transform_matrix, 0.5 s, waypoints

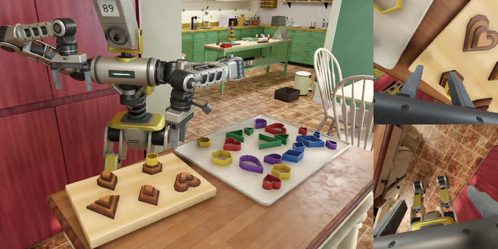R 325 -106 252, 0 0 -100, 0 -100 0, 110. L 447 309 122, -3 -8 -100, 95 -30 0, 46. Base. Camera 1271 460 546, -91 -13 -40, -15 99 1
right matrix: 1.000 0.000 0.000 0.325 0.000 -1.000 0.001 -0.106 0.000 -0.001 -1.000 0.252; gripper: 0.110
left matrix: 0.300 0.954 -0.025 0.447 0.951 -0.301 -0.075 0.309 -0.079 -0.001 -0.997 0.122; gripper: 0.046
base: 0.000 0.000 0.000

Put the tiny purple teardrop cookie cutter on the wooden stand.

right matrix: 1.000 -0.001 0.000 0.325 -0.001 -1.000 0.001 -0.106 0.000 -0.001 -1.000 0.252
left matrix: 0.300 0.953 0.031 0.368 0.947 -0.302 0.107 0.475 0.112 -0.003 -0.994 0.107
